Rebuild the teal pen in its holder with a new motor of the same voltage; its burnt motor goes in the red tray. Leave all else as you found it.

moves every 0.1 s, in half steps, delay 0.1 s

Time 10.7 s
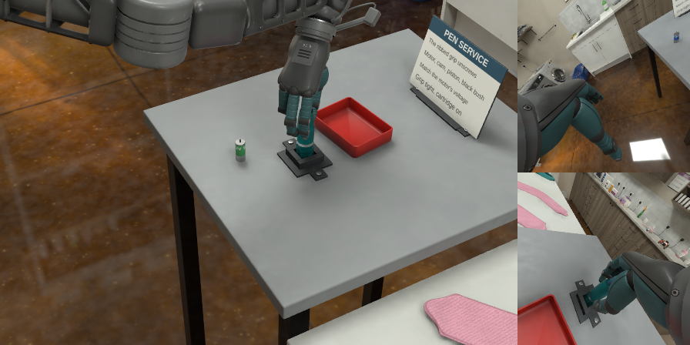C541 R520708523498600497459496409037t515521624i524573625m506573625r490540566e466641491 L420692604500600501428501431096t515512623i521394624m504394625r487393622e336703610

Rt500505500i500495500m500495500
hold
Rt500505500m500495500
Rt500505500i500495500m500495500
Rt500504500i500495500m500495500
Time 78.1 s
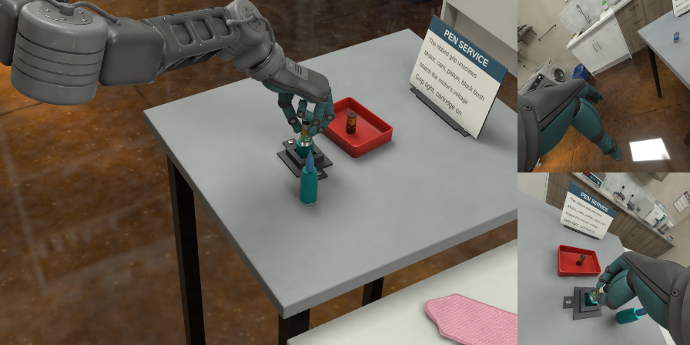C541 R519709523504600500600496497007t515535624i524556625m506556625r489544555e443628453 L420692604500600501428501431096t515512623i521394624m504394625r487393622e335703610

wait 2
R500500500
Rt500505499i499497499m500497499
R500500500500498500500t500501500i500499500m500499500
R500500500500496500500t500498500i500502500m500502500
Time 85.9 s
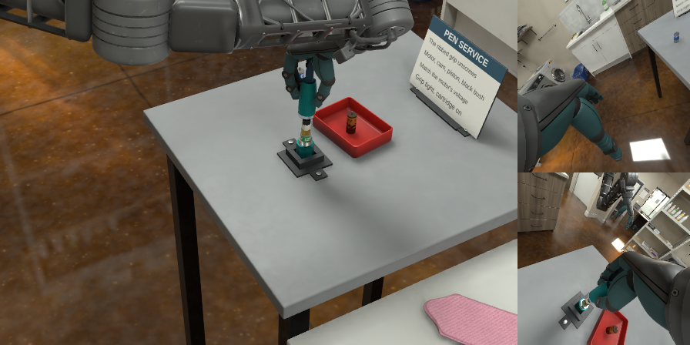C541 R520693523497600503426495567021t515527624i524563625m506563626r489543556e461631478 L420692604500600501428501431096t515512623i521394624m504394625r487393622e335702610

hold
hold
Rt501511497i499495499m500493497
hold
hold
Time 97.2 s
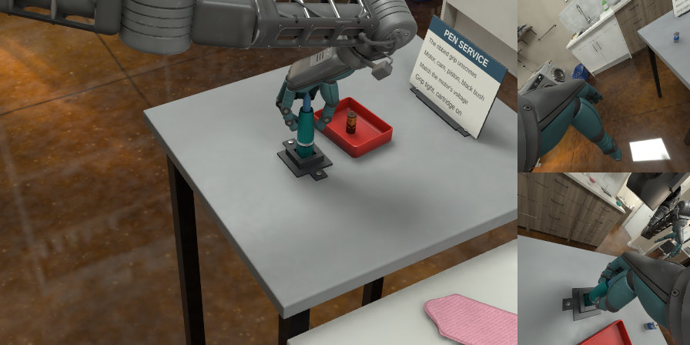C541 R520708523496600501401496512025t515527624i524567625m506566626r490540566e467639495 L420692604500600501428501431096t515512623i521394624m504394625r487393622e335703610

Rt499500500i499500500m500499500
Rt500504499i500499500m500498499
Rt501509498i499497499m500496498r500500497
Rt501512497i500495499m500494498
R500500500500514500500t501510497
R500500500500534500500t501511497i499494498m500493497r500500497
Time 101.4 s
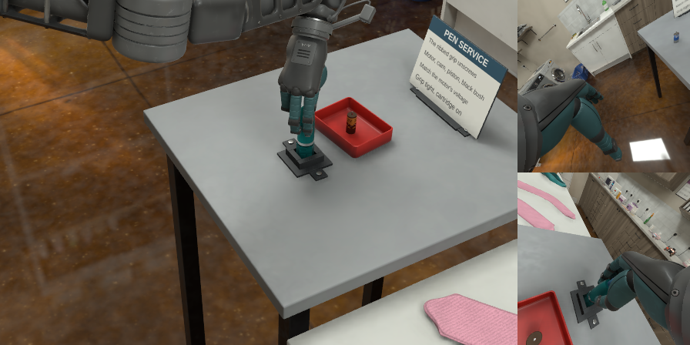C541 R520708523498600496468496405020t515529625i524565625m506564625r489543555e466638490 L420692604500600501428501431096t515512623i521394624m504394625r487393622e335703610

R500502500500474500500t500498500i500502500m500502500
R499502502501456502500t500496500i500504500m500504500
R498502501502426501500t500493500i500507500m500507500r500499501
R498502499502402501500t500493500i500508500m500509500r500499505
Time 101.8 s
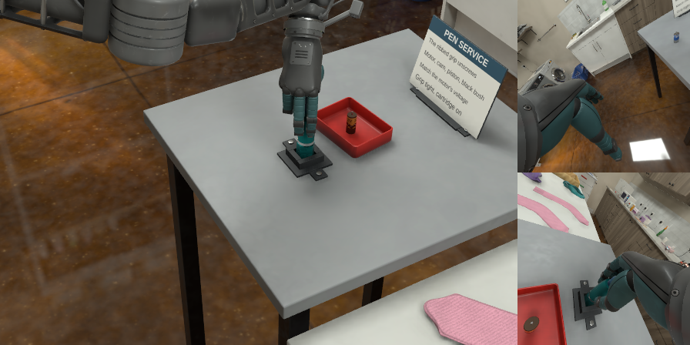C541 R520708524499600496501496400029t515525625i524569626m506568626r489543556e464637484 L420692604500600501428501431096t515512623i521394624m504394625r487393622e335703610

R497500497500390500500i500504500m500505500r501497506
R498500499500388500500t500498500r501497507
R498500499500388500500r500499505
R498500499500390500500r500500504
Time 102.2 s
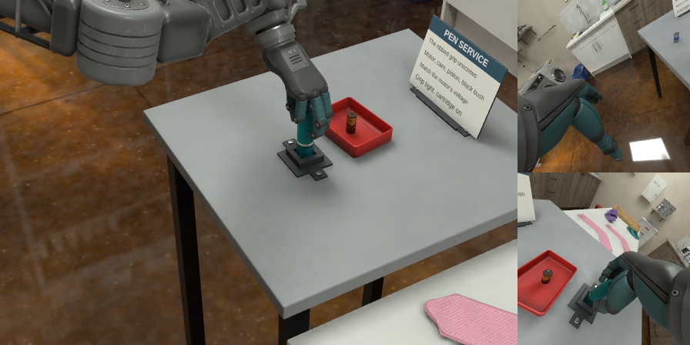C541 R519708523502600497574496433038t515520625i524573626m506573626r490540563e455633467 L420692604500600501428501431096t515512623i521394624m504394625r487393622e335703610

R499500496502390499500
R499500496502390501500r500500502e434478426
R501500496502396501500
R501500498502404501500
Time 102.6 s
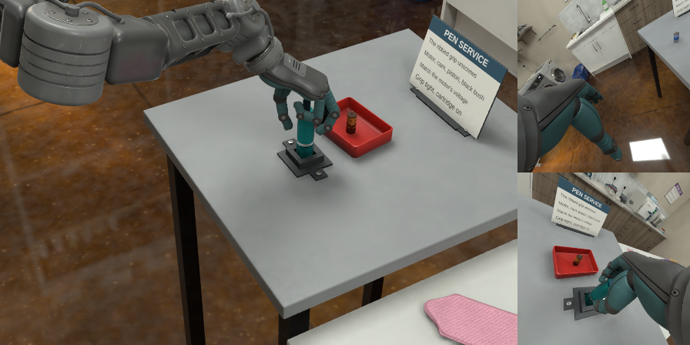C541 R519708523503600499600497497038t515520625i524573626m506573626r490540566e445629455 L419693604500600500428500431096t515512623i521394624m504394625r487393622e335703610

R503498497502420499500
R503498497502438499500e487476491
R503498497502450499500
R504500499502452499500
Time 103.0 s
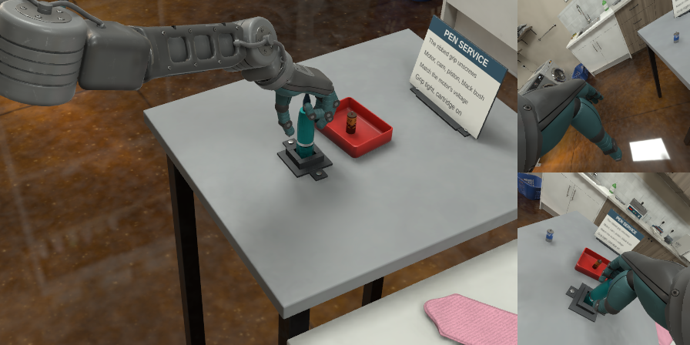C541 R519708523504600501587496549038t515520625i524573626m506573626r490540566e438625449 L419692604500600501428501431096t515512623i521394624m504394625r487393622e336703610

R504500499500452500500
R501500498500452500500
R502500499500452500500
R502500499500452500500
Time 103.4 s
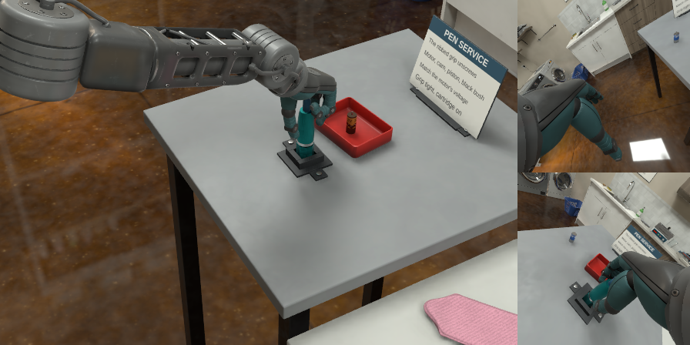C541 R520708522503600503562496578038t515520625i524573626m506573626r490540566e439625450 L420692604500600501428501431096t515512623i521394624m504394625r487393622e335703610

R500500500501450502500
R501498502501444502500
R502500501500430500500
R502500501502416499500
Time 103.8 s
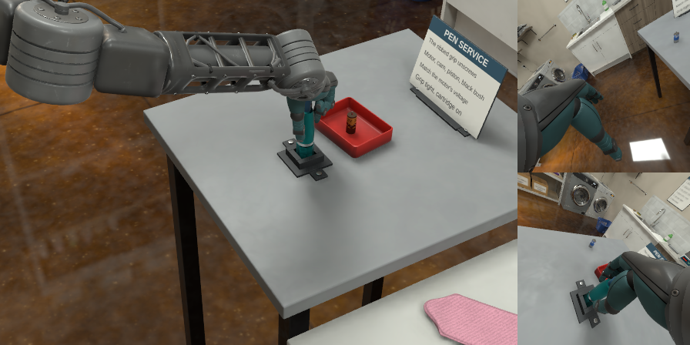C541 R520708522501600503524496597038t515520625i524573626m506573626r490540566e444629454 L419692604500600501428501431096t515512623i521394624m504394625r487393622e335702610

R502500501502404499500
R502498501500394500500
R501500502500388500500
R501500504500388500500
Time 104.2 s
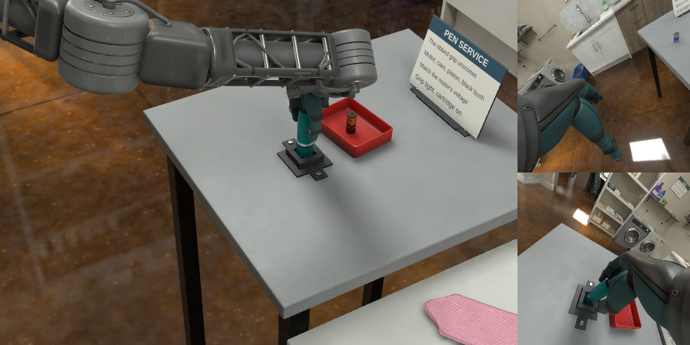C541 R520708522499600505461495592038t515520625i524573626m506573626r490540566e454633465 L420692604500600501428501431096t515512623i521394624m504394625r487393622e335702610

R501502502498388499500
R501502502498388499500e541516611
R501502502496406501500
R502498501496432499500
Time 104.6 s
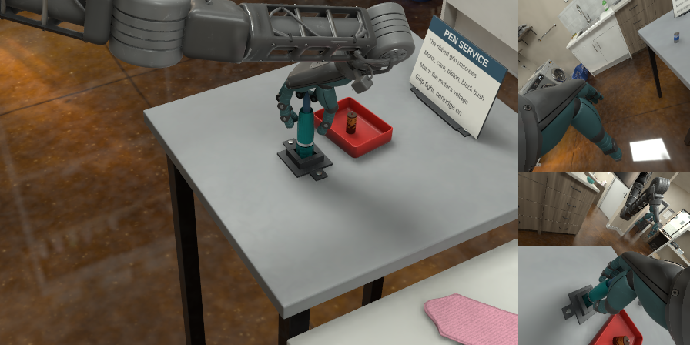C541 R520708523496600504407495535038t515520625i524573626m506573626r490540566e465639488 L419692604500600501428501431096t515512623i521394624m504394625r487393622e335703610

R499500498498462499500
R499502498498484499500
hold
hold
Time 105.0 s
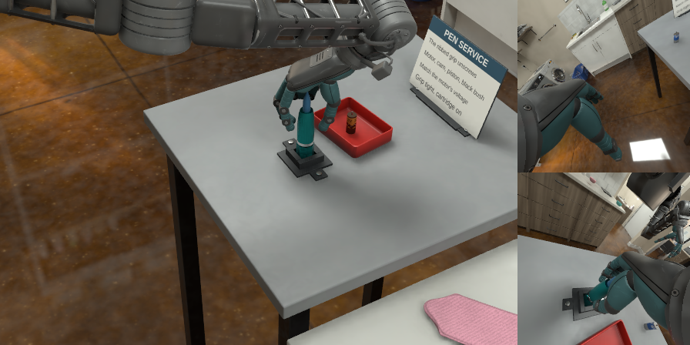C541 R520708523496600501401496512038t515520625i524573626m506573626r490540566e467639495 L420692604500600501428501431096t515512623i521394624m504394625r487393622e335703610

Rt500503500i500497500m500497500
Rt500506500i500494500m500495500
Rm500494500
Rt500505500i500494500m500494500
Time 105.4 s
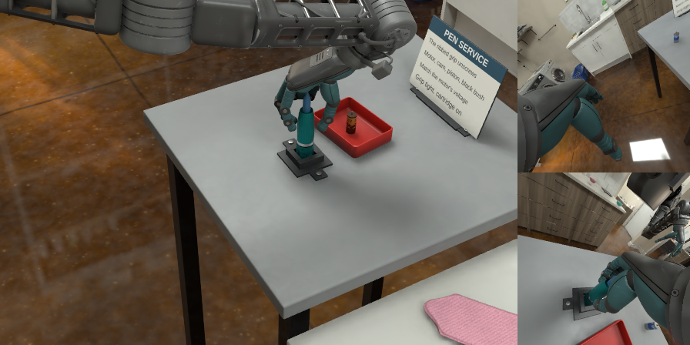C541 R520708523496600501401496512031t515524625i524569626m506570626r490540566e467639496 L420692604500600501428501431096t515512623i521394624m504394625r487393622e335703610

Rt500505500i500494500m500494500
Rt500505500i500494500m500494500
Rt499500500i500499500m500494500
Rt500504499i499497499m500498499
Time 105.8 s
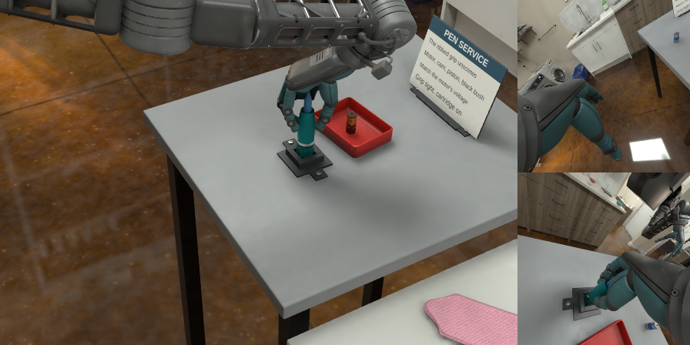C541 R520708523496600501401496512022t515527625i524565626m506563626r490540566e467639495 L420692604500600501428501431096t515512623i521394624m504394625r487393622e335703610

Rt500509497i499495498m500497498r500500498
Rt501512497r500500497
Rt501510498
R500500500500514500500t501509498r500500497
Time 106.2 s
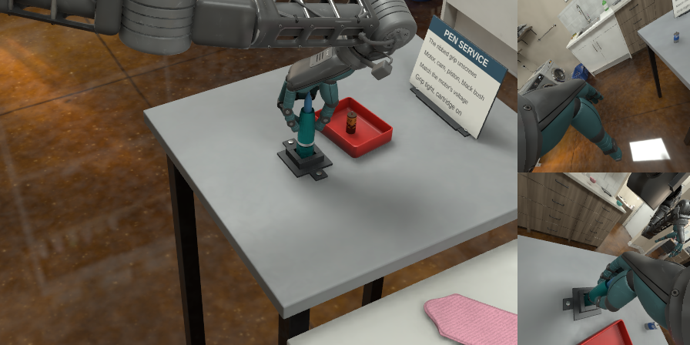C541 R520708523496600501401496512021t515528624i524565626m506564626r490540564e467639495 L419692604500600501428501431096t515512623i521394624m504394625r487393622e335703610

R499500498500534500500r500500497
R501500496500564500500m500496498
R501500498500592500500i499494499r500500497e477486421
R499500496502608499500t502510498m500495498
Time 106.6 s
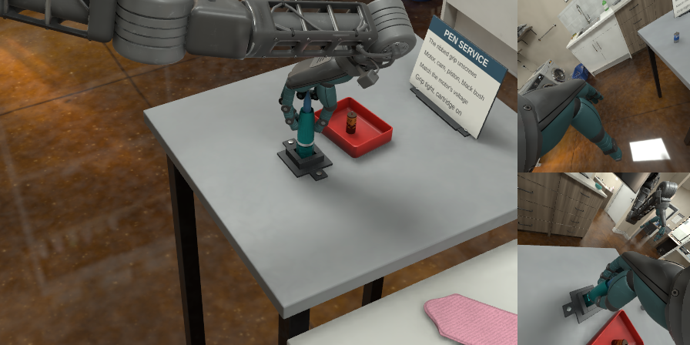C541 R520708523497600502410496544021t515528624i524565626m506564625r490540561e466639490 L420692604500600501428501431096t515512623i521394624m504394625r487393622e335703610

R499500496502614499500t502511497i499493498r500501497
R497500497502614499500
R498500499502614499500m500494498r500501498
R498500499502608499500r500501498
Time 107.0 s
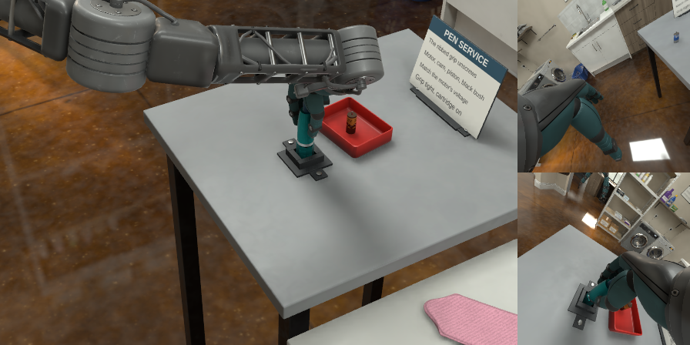C541 R520708522500600503481497598020t515529624i525564625m506564625r490541557e452632462 L420692604500600500428501431096t515512623i521394624m504394625r487393622e335703610

R498500499502598499500t503511497
R498500499500588500500
R496500501500570500500
R496500501501556498500
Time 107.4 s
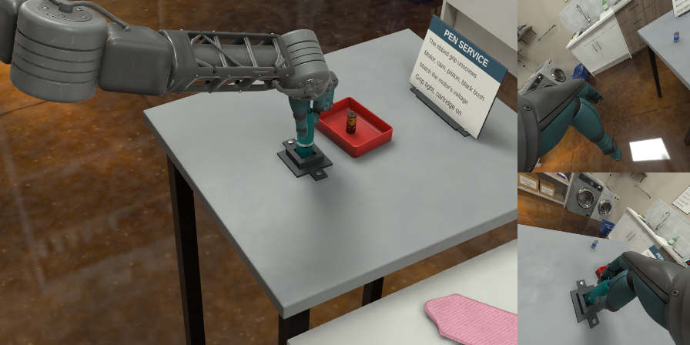C541 R520708522501600503539497592020t515529624i525564625m507564625r490542556e443628453 L420692604500600501428501431096t515512623i521394624m504394625r487393622e335703610

R498500501501548498500
R498500501500548500500
R499500502501548502500e492490494
R499500502500548500500
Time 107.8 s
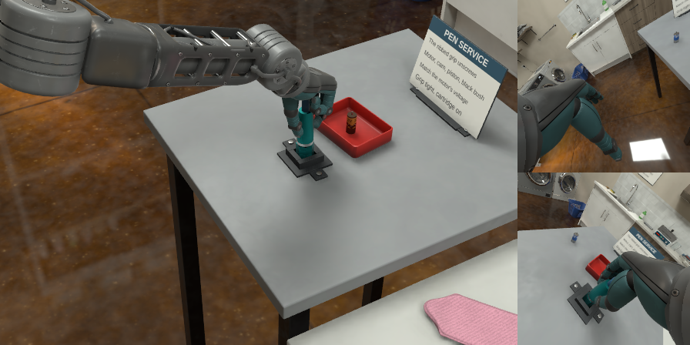C541 R519708522503600502569496572020t515529624i525564625m507563625r490542556e440623450 L420692604500600501428501431096t515512623i521394624m504394625r487393622e335703610

R498502501500548500500
R498502501500548500500e496510495
R499502502500548500500e498526494
R499502502500560500500
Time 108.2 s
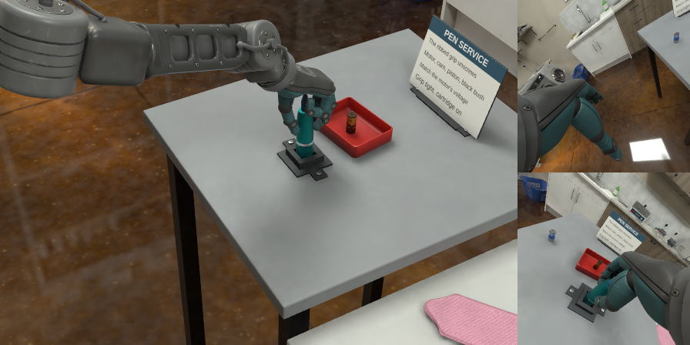C541 R519708522503600502589496545020t515529624i525564625m507563625r490542556e439623450 L420692604500600501428501431096t515512623i521394624m504394625r487393622e336703610

R499502502500576500500
R501502502500590500500
R501502504500602500500
R499502504500610500500
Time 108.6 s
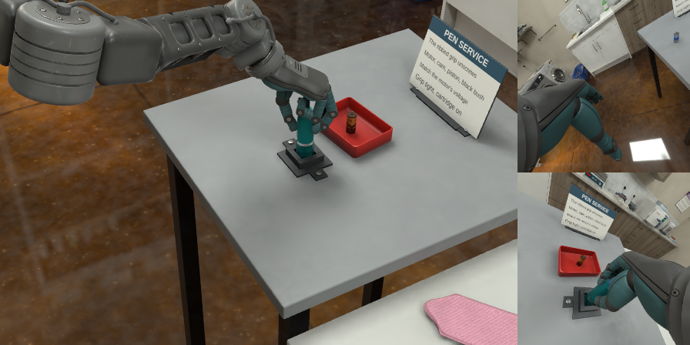C541 R519708523504600500599497489020t515529624i525564625m507563625r490542556e443628453 L420692604500600501428501431096t515512623i521394624m504394625r487393622e335703610

R499502504498614501500
R501502504498616501500e566528589
R501502504498614501500
R501502504499614502500t504512497r500501500e550514592
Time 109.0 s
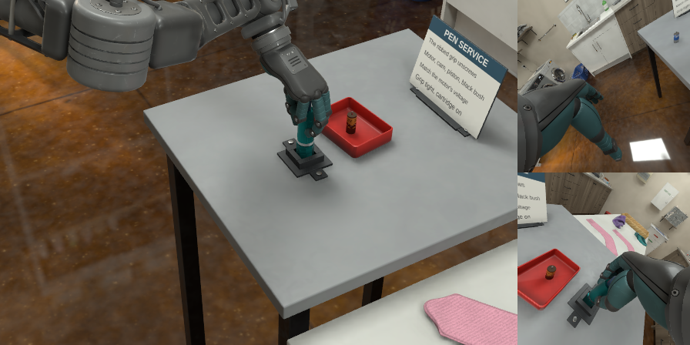C541 R520708523503600497551496414020t515528624i525564625m507563625r490542556e458635472 L420692604500600501428501431096t515512623i521394624m504394625r487393622e335703610

R501502502499614502500
R502500501499606502500
R501502502499582502500
R501502502501554502500
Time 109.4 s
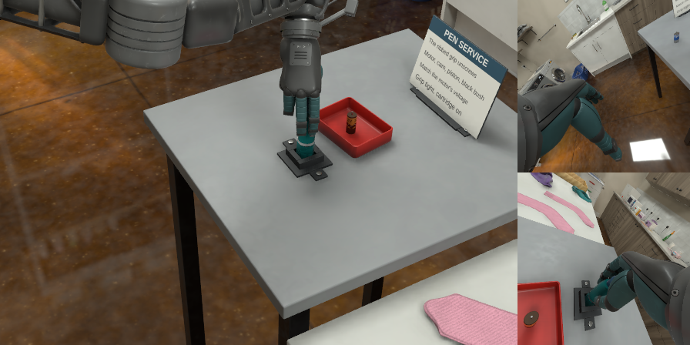C541 R520708523499600496480496402020t516528624i525564625m506563625r490543556e465638488 L420692604500600501428501431096t515512623i521394624m504394625r487393622e335703610

R498502501500526500500
R498502501500508500500
hold
hold
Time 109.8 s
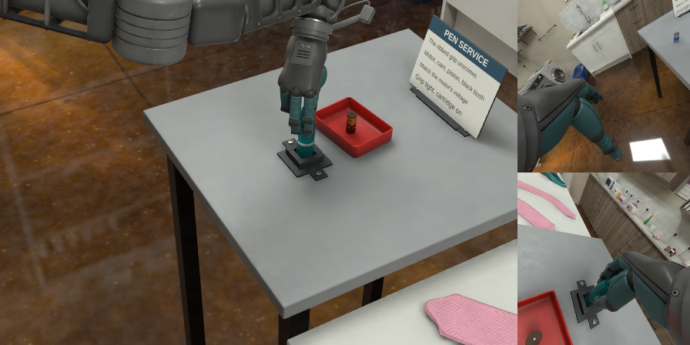C541 R520708523498600496468496405020t517528624i525564625m506563625r490543556e465639489 L420692604500600501428501431096t515512623i521394624m504394625r487393622e335703610

R500502500500496500500t501508498i499496499m500497499
R500502500500490500500t500502500i500499500m500499500
R500500500500476500500t500498500i500502500m500502500
R500500500500456500500t500496500i500503500m500504500
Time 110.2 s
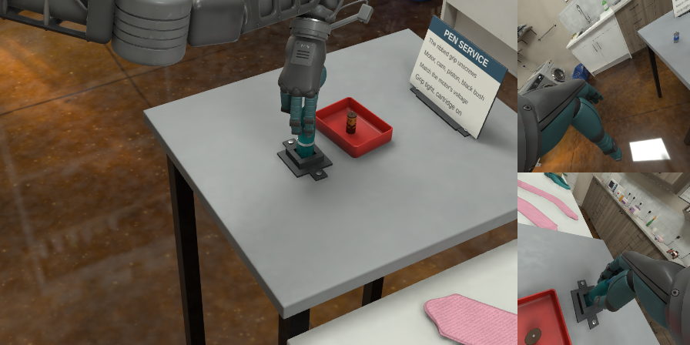C541 R520708523499600496477496403023t517527625i525566626m506564625r490543556e465639488 L420692604500600501428501431096t515512623i521394624m504394625r487393622e335703610

R498502501500428500500t500494500i500506500m500508500r500500501
R498502499500404500500t499493500i499507500m500509500r500498505e477476436
R497500497501392502500t499496500i499505500m500506500r500497506
R498500499501388502500r500498507
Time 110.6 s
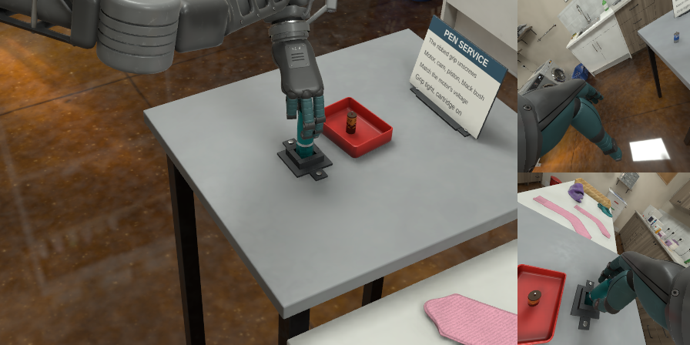C541 R519708523501600496530496405036t516521625i524572626m506572625r490542559e462636480 L419692604500600501428501431096t515512623i521394624m504394625r487393622e335703610

R498500499502388499500t499500500r500499505
R498500499502388499500r500500504
R499498496500388500500
R501498496500390500500
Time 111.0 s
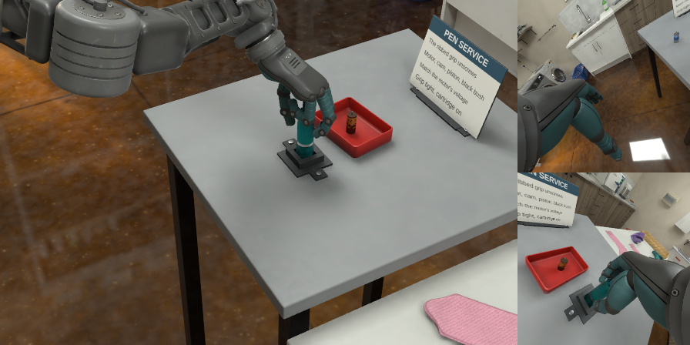C541 R519708523503600498594496467038t515520625i524573626m507573625r490540565e448631458 L419692604500600500428500431096t515512623i521394624m504394625r487393622e335703610

R501500496502398499500
R501500496502406501500
R503500497502418501500e473476481
R506498498502436499500
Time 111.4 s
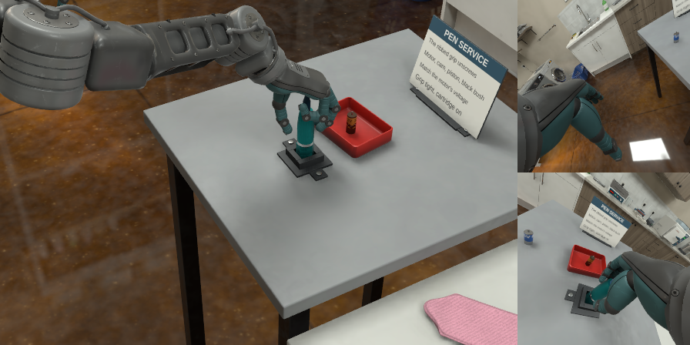C541 R519708523504600500595497530038t515521625i524573626m507573625r490540566e440628450 L419692604500600500428501431096t515512623i521394624m504394625r487393622e335703610

R504498499502450499500e498480501
R504498499502454501500
R503500497501454502500
R501500498500454500500
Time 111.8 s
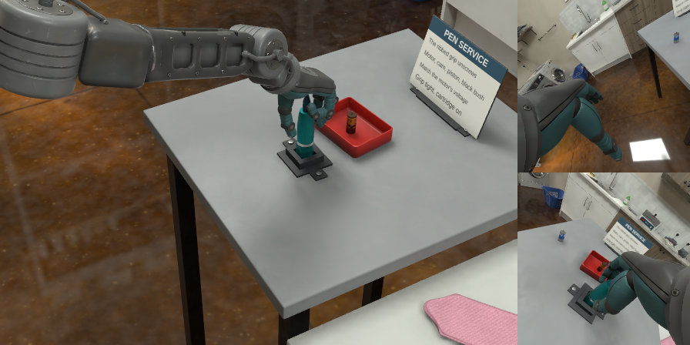C541 R519708522503600502575496566038t515521625i524573626m507573625r490540566e439624450 L420692604500600501428501431096t515512623i521394624m504394625r487393622e335702610

R500500500500452500500
R500500500500450500500
R502498501502450499500
R502500499500446500500
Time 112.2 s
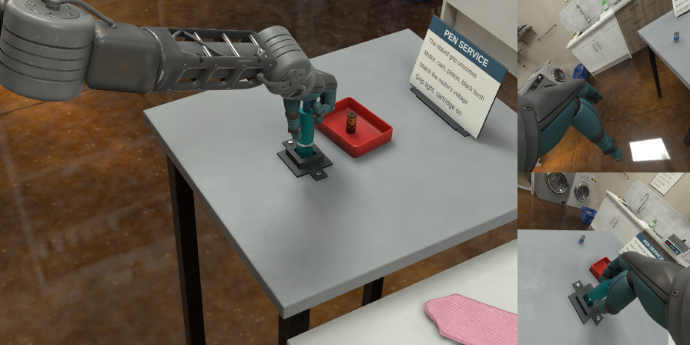C541 R520708522502600503551496586038t515521625i524573626m507573625r490540566e440625451 L420692604500600501428501431096t515512623i521394624m504394625r487393622e335702610

R502500499500432500500
R501500502500418500500
R503498503502406499500
R502498501500396500500
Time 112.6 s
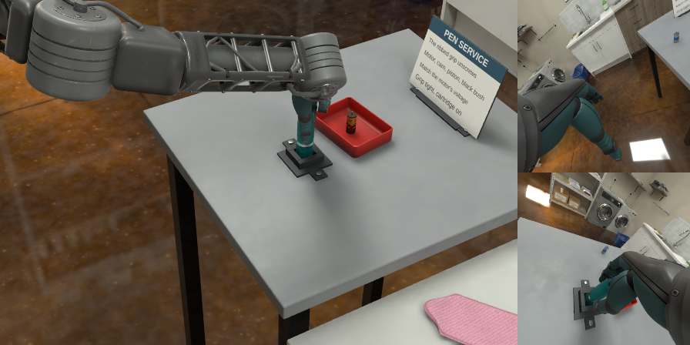C541 R520708522500600504502496600038t515521625i524573626m507573625r490540566e447629457 L420692604500600501428501431096t515512623i521394624m504394625r487393622e335702610

R502500501500388500500
R501502502500386500500
R501502504498388501500
R501502502498388499500e546516614
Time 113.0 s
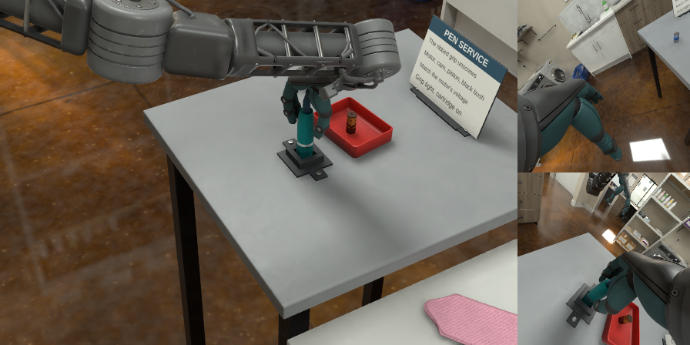C541 R520708523498600505429495570038t515521625i524573626m507573625r490540566e460637476 L420692604500600501428501431096t515512623i521394624m504394625r487393622e335702610

R501500502498404499500
R502498499498430499500
R501502498496458501500
R499502498
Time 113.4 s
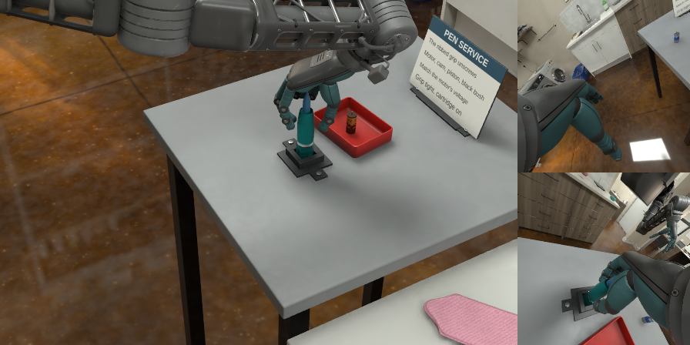C541 R520708523496600502401496516038t515521625i524573626m507573625r490540566e467639494 L420692604500600501428501431096t515512623i521394624m504394625r487393622e335703610

hold
hold
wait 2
Rt500505500i500494500m500495500
hold
